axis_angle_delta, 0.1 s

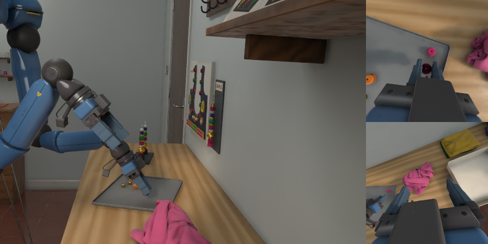R 536 -230 315, 70 0 -71, 0 -100 0, 94. L 573 104 58, 57 2 -82, 3 -100 -1, 26. Camera 720 -1113 515, -2 99 -16, 100 3 5

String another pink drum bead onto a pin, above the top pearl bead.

right position: 0.0 0.0 0.0
left position: -0.7 4.0 2.9; rotation: -0.21 0.24 0.95 1.6; gripper: 0.0
